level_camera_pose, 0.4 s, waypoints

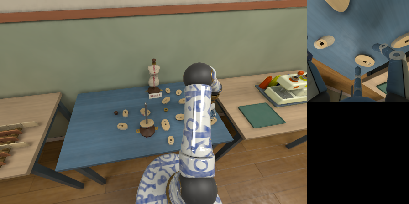R 340 728 517, 3 100 1, 87 -4 50, 124, tips 0 -111 127, 43 24 147, -43 24 147. Base. Camera 802, 0 76 66, 100 0 0
R585682379503600501587496550124t500500500i500500500m500500500 B500500500

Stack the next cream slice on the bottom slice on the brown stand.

R600687375500600500585500552124
